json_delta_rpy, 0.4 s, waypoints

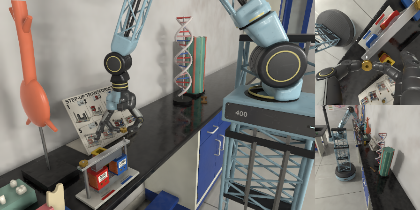R 275 -479 198, 0 -1 -100, 63 -78 1, 25, tips 0 -27 158, 30 99 175, 0 22 160, -30 95 176. Base. Camera 839 98 594, -76 -55 -34, -58 82 -2

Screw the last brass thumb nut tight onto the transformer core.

{"arm": {"position": {"x": -1.1, "y": -0.3, "z": -19.5}, "rotation": {"roll": 0.5, "pitch": 0.1, "yaw": 0.8}, "grip": 0.07, "thumb": {"thumb_x": 0.0, "thumb_y": 4.2, "thumb_z": -1.5}, "index": {"index_x": 0.0, "index_y": 0.4, "index_z": 0.0}, "middle": {"middle_x": 0.0, "middle_y": -7.8, "middle_z": -3.2}, "ring": {"ring_x": 0.0, "ring_y": -0.1, "ring_z": 0.1}}, "base": {"forward": 0.3, "left": 0.0, "turn_left": 0.0}}
